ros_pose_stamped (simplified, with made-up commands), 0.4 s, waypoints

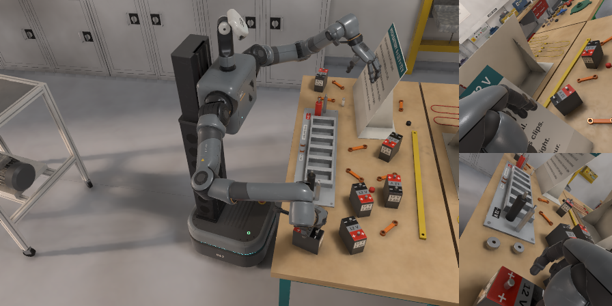R 517 -455 109, 1 0 -100, 29 96 0, 37, tips 17 10 124, 27 83 125, 6 44 75, -13 40 67. L 559 253 299, -1 0 -100, -94 34 1, 96, tips 17 13 122, 29 -106 123, 6 -107 125, -18 -107 121. Base. Camera 624 -1269 1229, -31 66 -68, 93 37 -7
right_pose: {position: {x: 0.5171, y: -0.4547, z: 0.1092}, orientation: {x: 0.149, y: 0.989, z: 0.001, w: 0.003}}
right_gripper: {position: 0.0369}
right_thumb: {thumb_x: 0.0170, thumb_y: 0.0099, thumb_z: 0.1238}
right_index: {index_x: 0.0268, index_y: 0.0826, index_z: 0.1249}
right_middle: {middle_x: 0.0056, middle_y: 0.0440, middle_z: 0.0751}
right_ring: {ring_x: -0.0131, ring_y: 0.0402, ring_z: 0.0670}
left_pose: {position: {x: 0.5586, y: 0.2530, z: 0.2990}, orientation: {x: 0.575, y: -0.818, z: -0.003, w: 0.002}}
left_gripper: {position: 0.0960}
left_thumb: {thumb_x: 0.0169, thumb_y: 0.0127, thumb_z: 0.1220}
left_index: {index_x: 0.0291, index_y: -0.1060, index_z: 0.1235}
left_middle: {middle_x: 0.0056, middle_y: -0.1069, middle_z: 0.1246}
left_ring: {ring_x: -0.0180, ring_y: -0.1070, ring_z: 0.1210}
base: {forward: 0.0000, left: 0.0000, turn_left: 0.000}

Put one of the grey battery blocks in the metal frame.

right_pose: {position: {x: 0.5169, y: -0.4545, z: 0.0858}, orientation: {x: 0.149, y: 0.989, z: -0.001, w: 0.000}}
right_gripper: {position: 0.0370}
right_thumb: {thumb_x: 0.0170, thumb_y: 0.0109, thumb_z: 0.1238}
right_index: {index_x: 0.0268, index_y: 0.0816, index_z: 0.1249}
right_middle: {middle_x: 0.0056, middle_y: 0.0440, middle_z: 0.0752}
right_ring: {ring_x: -0.0131, ring_y: 0.0402, ring_z: 0.0671}
left_pose: {position: {x: 0.5586, y: 0.2532, z: 0.2989}, orientation: {x: 0.575, y: -0.818, z: -0.003, w: 0.002}}
